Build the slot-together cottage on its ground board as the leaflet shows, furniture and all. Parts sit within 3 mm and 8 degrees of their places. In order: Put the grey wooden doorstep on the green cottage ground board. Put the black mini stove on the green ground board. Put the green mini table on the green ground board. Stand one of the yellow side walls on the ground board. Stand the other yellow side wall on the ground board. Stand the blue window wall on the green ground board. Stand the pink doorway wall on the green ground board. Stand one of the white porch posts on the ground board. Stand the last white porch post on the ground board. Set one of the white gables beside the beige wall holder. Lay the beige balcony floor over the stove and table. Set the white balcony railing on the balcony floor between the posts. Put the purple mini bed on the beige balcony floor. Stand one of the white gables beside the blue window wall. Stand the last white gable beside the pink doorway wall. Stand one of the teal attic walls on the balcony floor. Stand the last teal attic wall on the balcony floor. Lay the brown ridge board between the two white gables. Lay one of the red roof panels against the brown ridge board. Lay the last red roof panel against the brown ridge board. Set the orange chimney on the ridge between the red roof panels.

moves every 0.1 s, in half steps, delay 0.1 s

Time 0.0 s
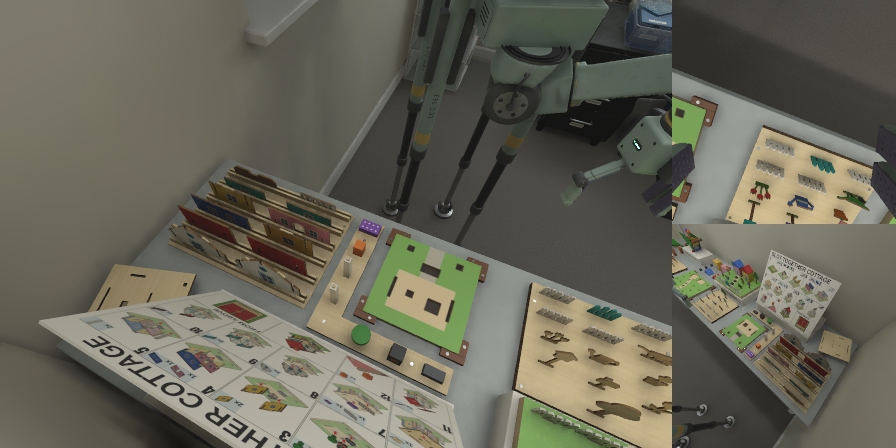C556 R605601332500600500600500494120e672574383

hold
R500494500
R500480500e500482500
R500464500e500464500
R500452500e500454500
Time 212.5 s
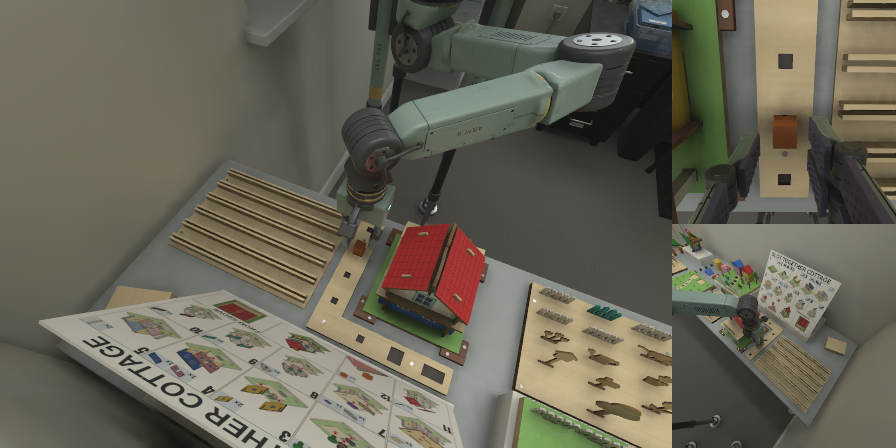C556 R510637338500600500410500543036e594571372

R498534501
R500534500
R502524499
R500514500
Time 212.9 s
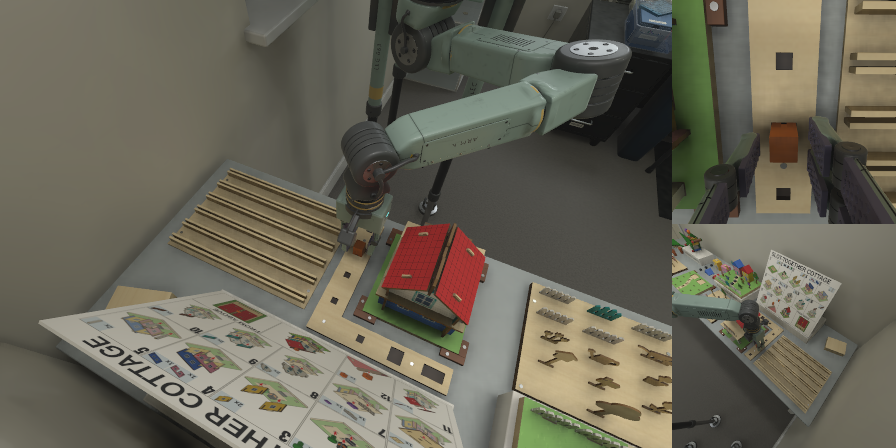C556 R510643338500600500410500543036e594574371

hold
hold
hold
R500500500500500500464
hold
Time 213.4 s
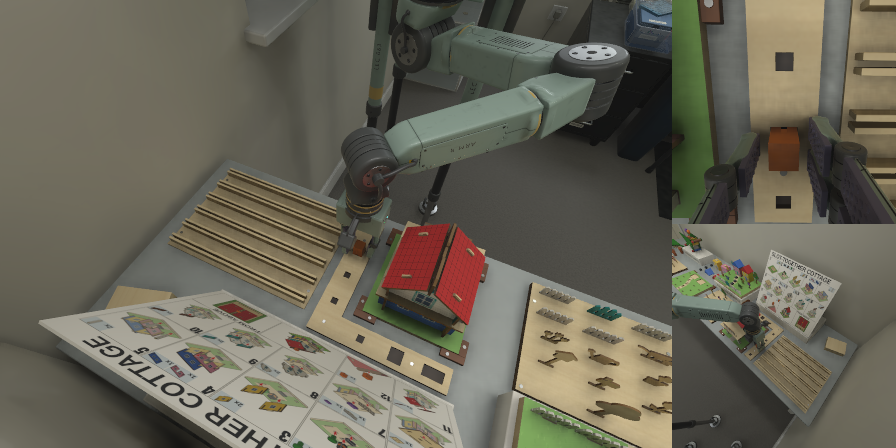C556 R510644338500600500410500543036e594574371

hold
hold
hold
hold
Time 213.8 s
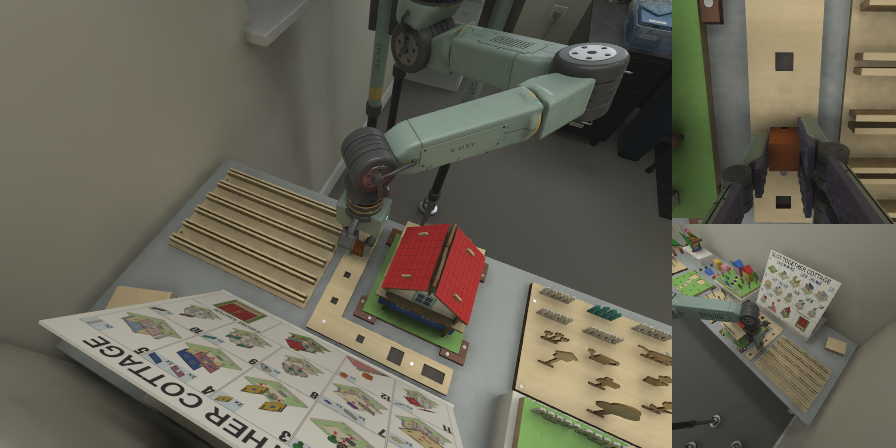C556 R510644338500600500410500543020e594574371

hold
hold
R500492500
R502478499
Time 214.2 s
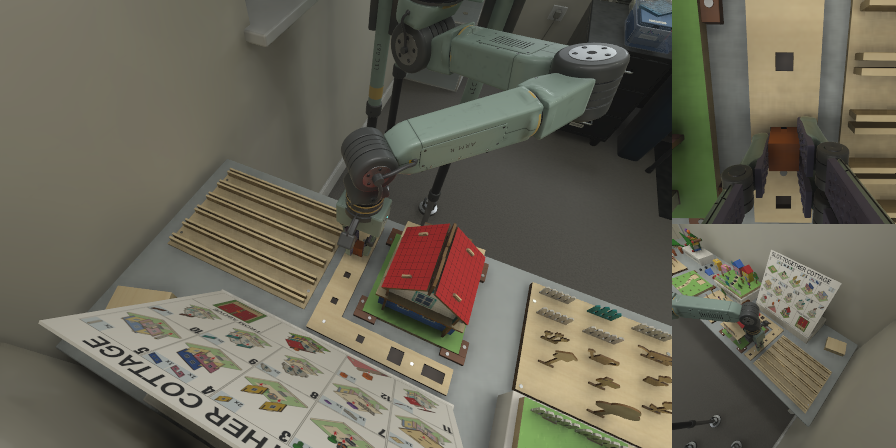C556 R510644338500600500410500543019e594574371

R506458495
R514438486501500502500
R522420477503500503500
R528408471504500505500
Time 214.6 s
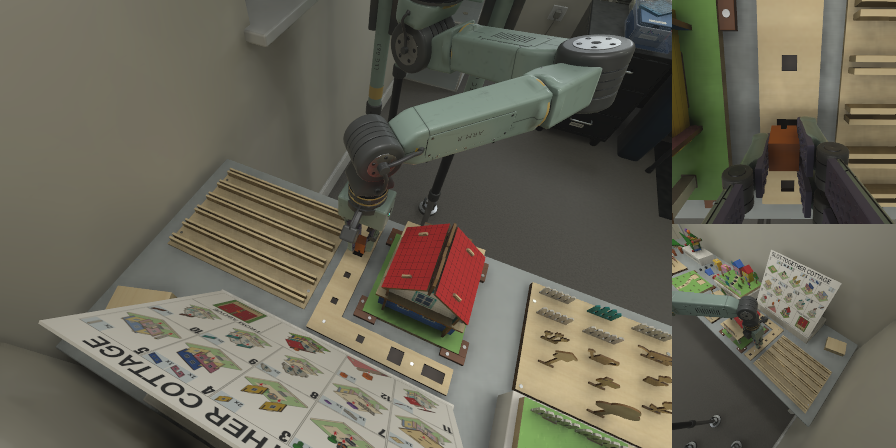C556 R512634336499600500410499543019e595569373

R533402470504500507500
R533402468506500513500
R539402463508500516500
R544410459511502520500
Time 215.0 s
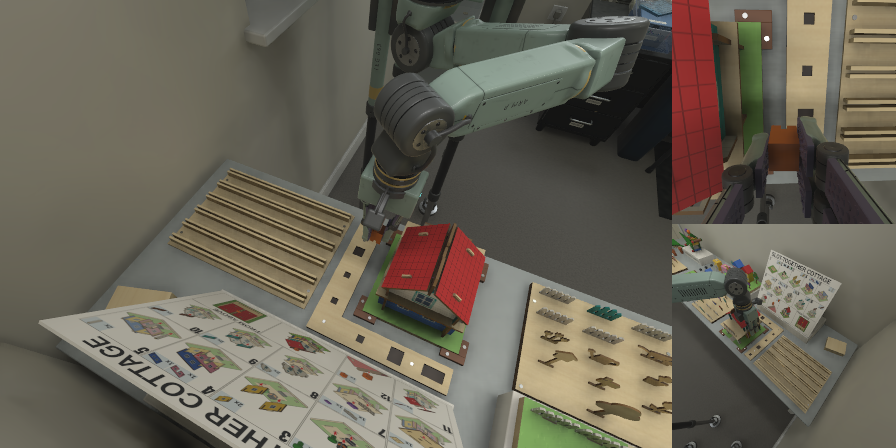C556 R518613330491600503410491543019e599565377

R551416455511500522500
R558422454509500521500
R563432451507500515500
R566446445506500511500
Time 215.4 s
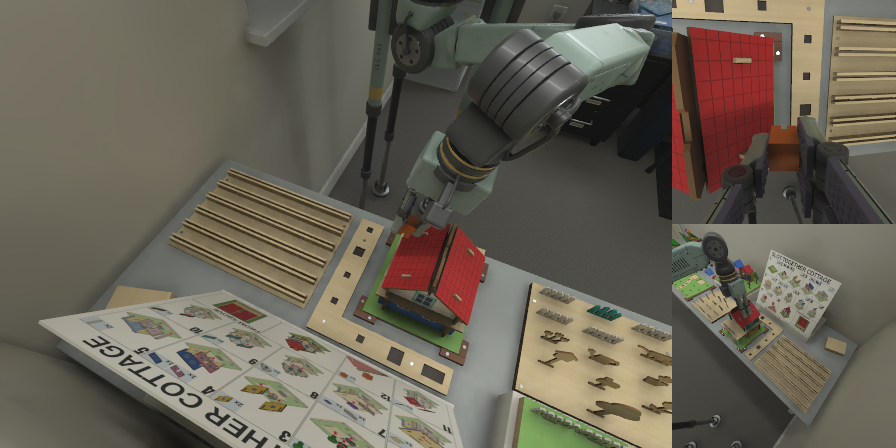C556 R530596320477597510413475542019e600565378

R557468450504500507500
R540490464501500504500
R520510481
R508526491500500500500
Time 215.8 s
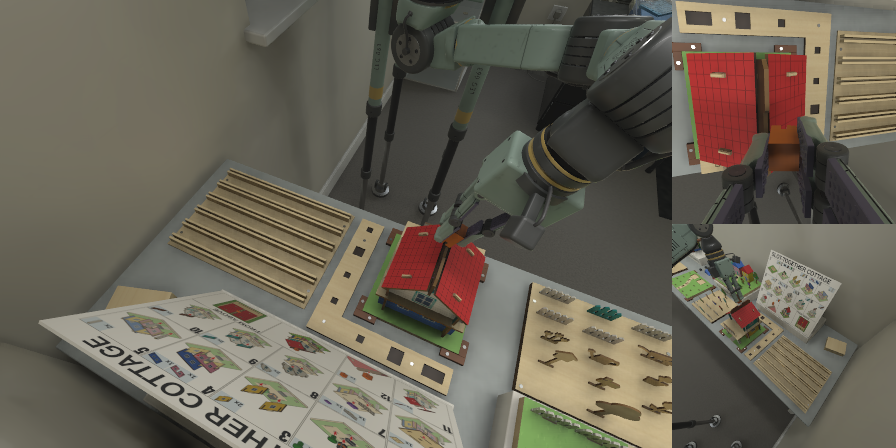C556 R540590312472595513414469541019e599565377

R503526497
R500516500
hold
hold
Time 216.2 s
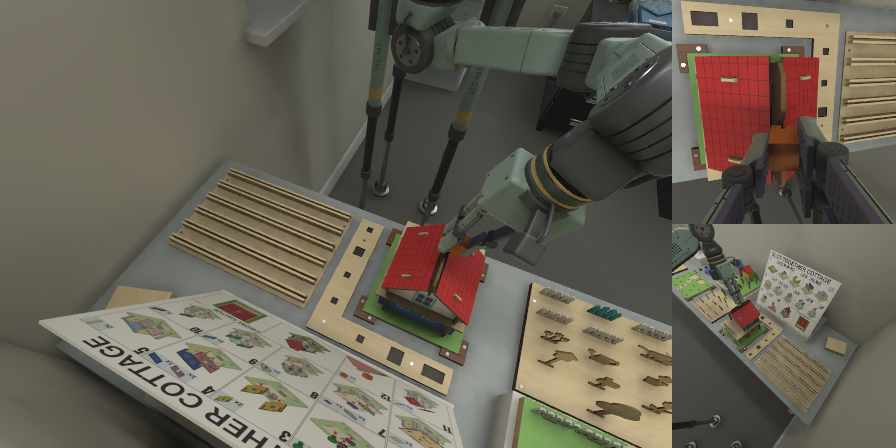C556 R541594311472595513415469542019e600567377

hold
R500508497
R500514497502498499500
R500514497
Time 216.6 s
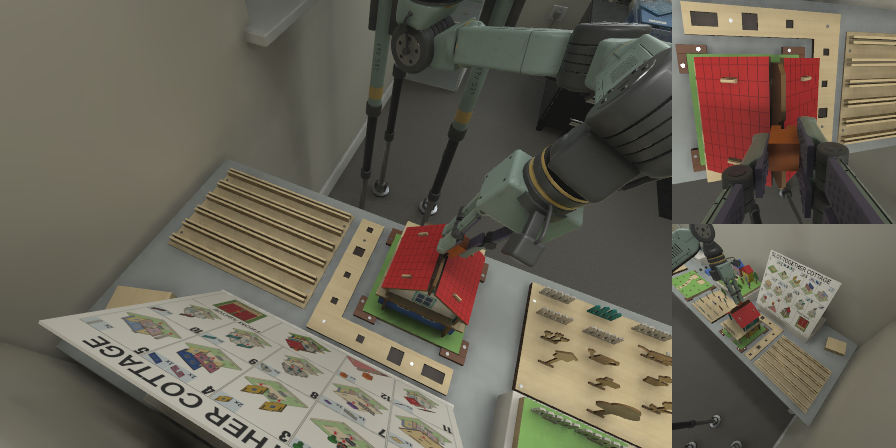C556 R541595311472595513414469541019e600568377

R500510500
R500506500
R500504500
R500502500
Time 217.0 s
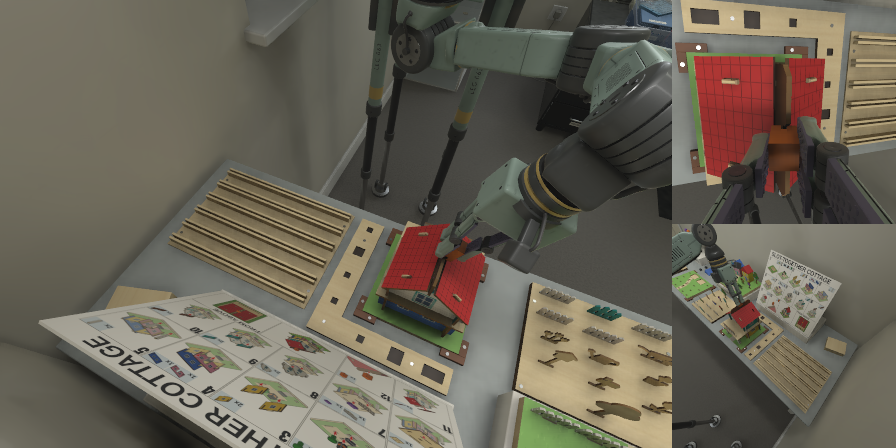C556 R541597311472595513414469541019e600569377

hold
R498500501
R497500503499500498500
R494500502495500491500
R494500502492500484500
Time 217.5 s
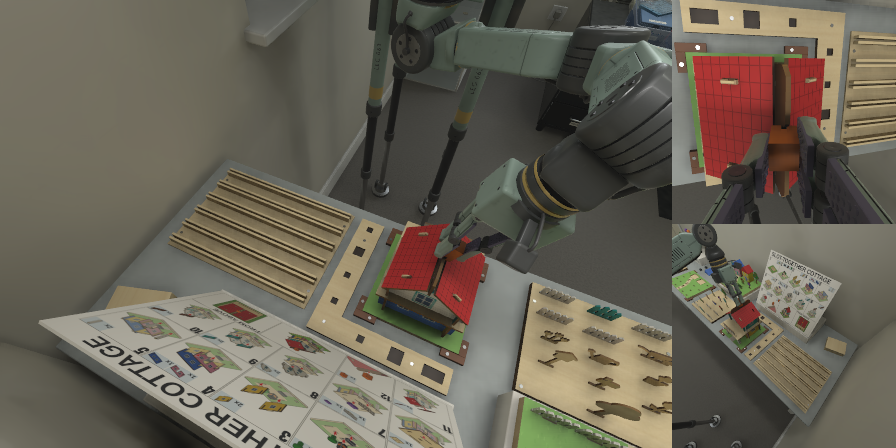C556 R540597311473595513414470541019e600568377

R494502502489500478500
R495502504488500476500
R497502503488500476500
R496502501489500478500
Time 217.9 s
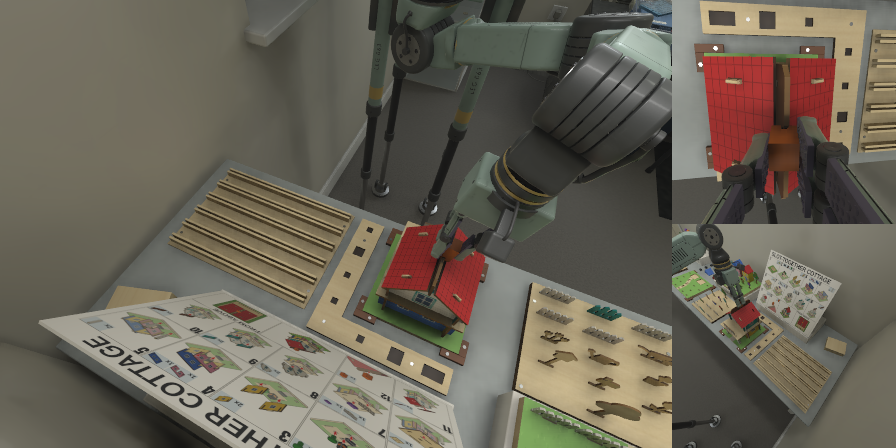C556 R539598311488599505410487542019e598562378

R496504501493500482500
R497508503495500488500
hold
hold
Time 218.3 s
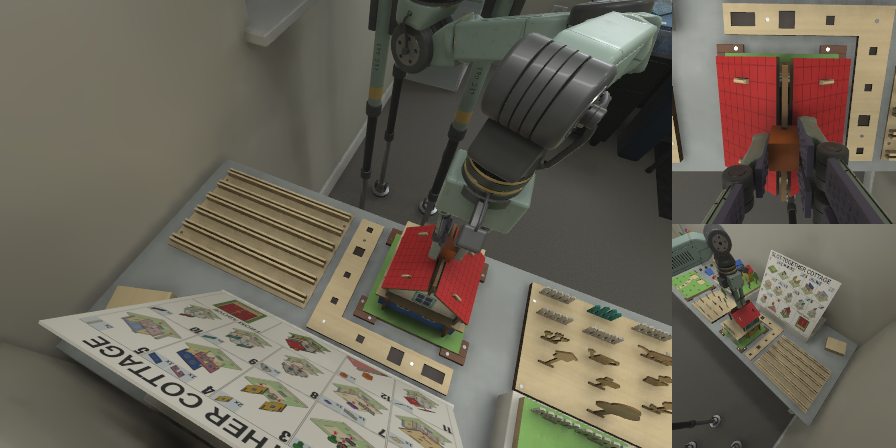C556 R538599312500600500410500543019e596560378

hold
R500500500500500500525
hold
hold
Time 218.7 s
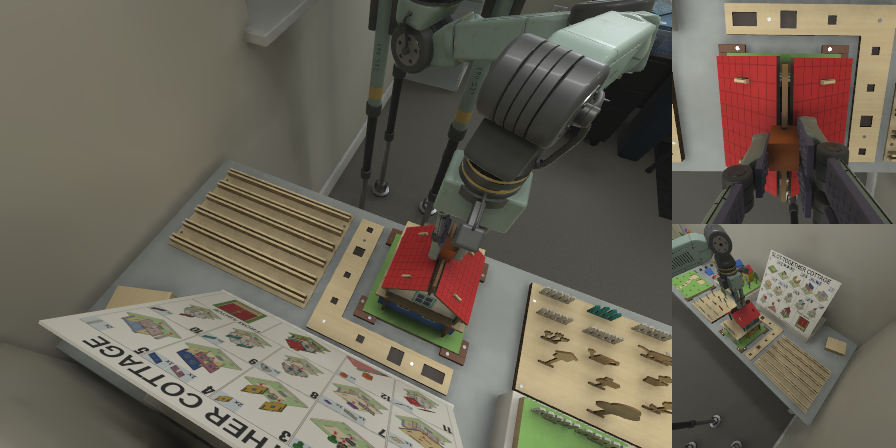C556 R538599312500600500410500543023e596560378

hold
hold
hold
R500498500
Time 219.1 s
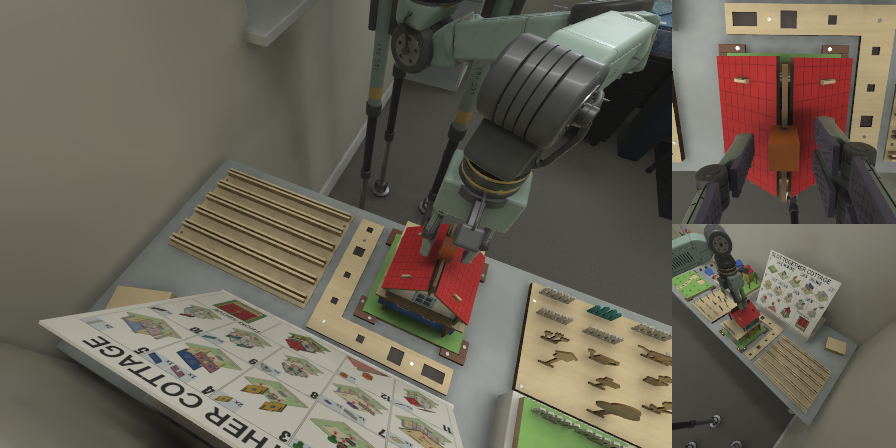C556 R538599312500600500410500543044e596560378

R500484500
R501466502
R507452518
R516450536
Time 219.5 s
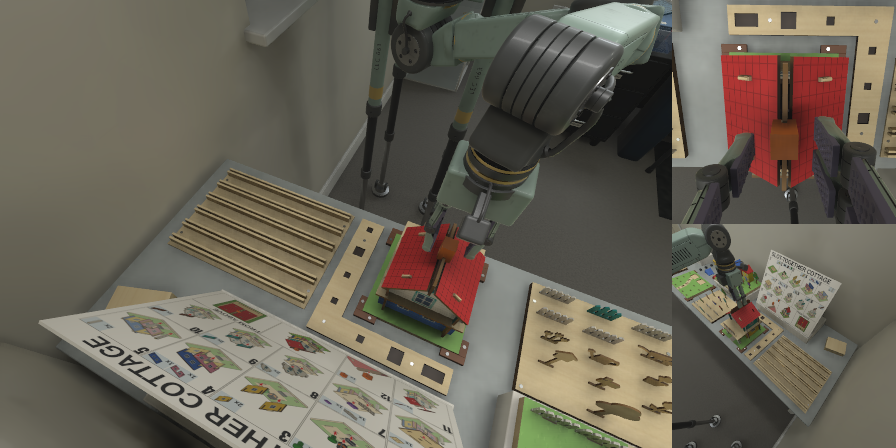C556 R539593313500600500410500543044e595557379

R526452551
R527458555
R521470545e527496527
R514482530e517506512
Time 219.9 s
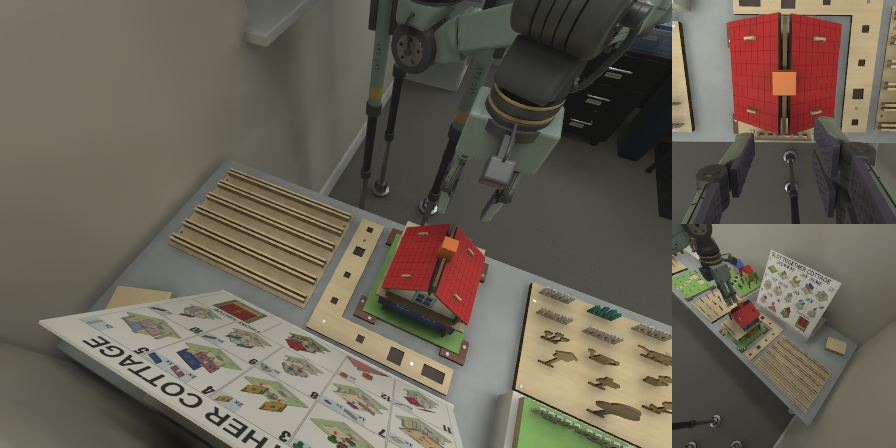C556 R544584323500600499410500543044e601553386

R509492514e510508502
hold
hold
hold
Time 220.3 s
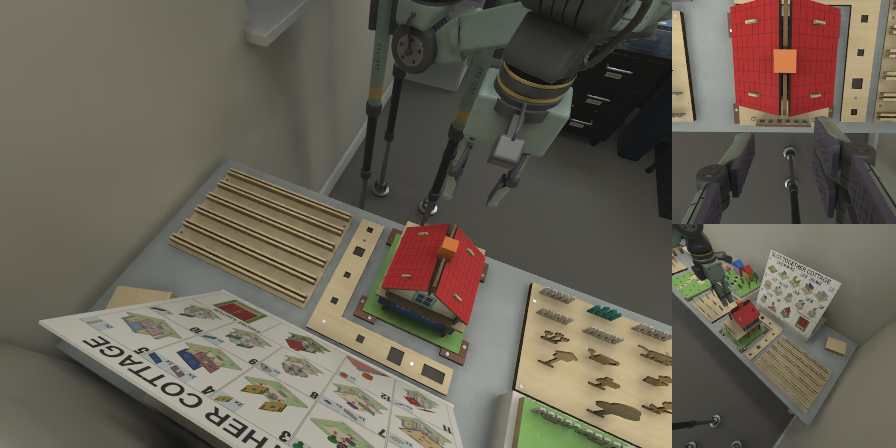C556 R545583325500600500410500543044e603554387

hold
hold
hold
hold
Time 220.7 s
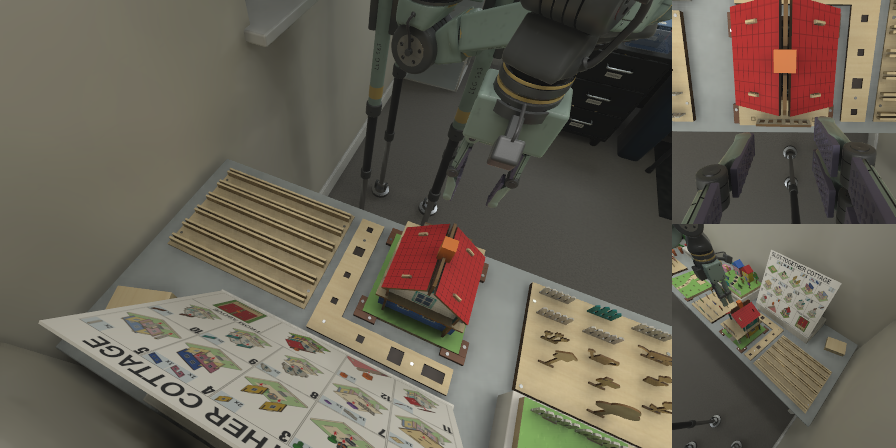C556 R545583325500600500410500543044e603554387

hold
hold
hold
hold
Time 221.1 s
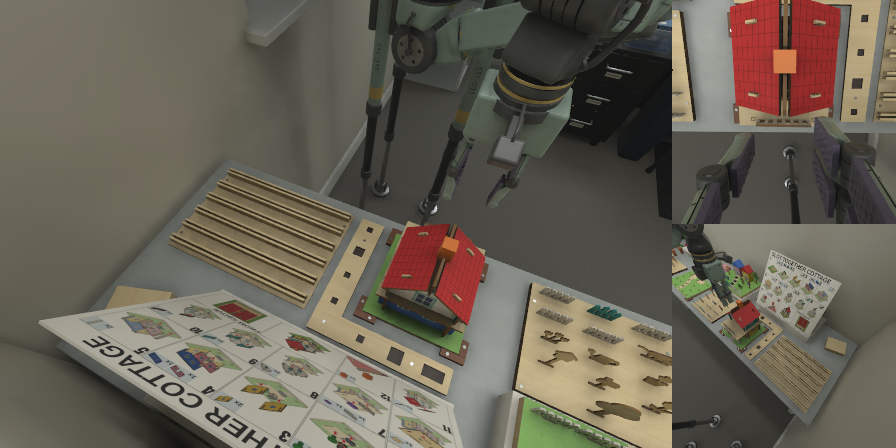C556 R545583325500600500410500543044e603554387

done
